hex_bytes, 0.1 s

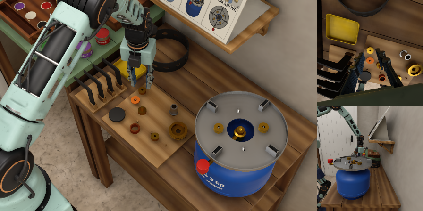R -78 1143 885, 0 100 0, 97 0 -25, 38. Camera 1214, -2 82 57, 100 2 0

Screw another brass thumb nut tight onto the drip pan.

800800800800800800B93
